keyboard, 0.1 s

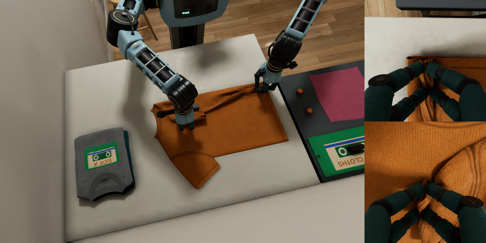R -19 728 274, 0 100 0, -22 0 98, 0, tips 19 -7 131, 19 8 131, -19 3 131, -19 -14 130. L 300 729 428, 0 100 0, 21 0 -98, 0, tips 19 7 131, 19 -8 132, -19 -2 131, -19 13 130. Base. Camera 754, -4 93 35, 100 4 0

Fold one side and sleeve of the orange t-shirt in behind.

-
